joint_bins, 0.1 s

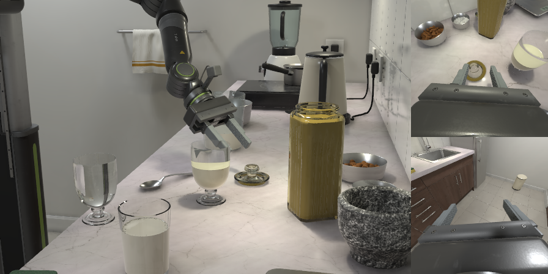R joints 10 21 97 53 -44 140, 616 -247 200, 81 44 -38, 51 -85 11, 110. L joints -36 60 78 -11 -28 -81, 226 775 80, 41 68 -61, 82 -57 -8, 50. Torso joints 945. Camera 1315 961 382, -94 -22 -25, -22 97 -1

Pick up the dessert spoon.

128 128 128 128 128 128 255 122 132 127 116 154 121 88 128
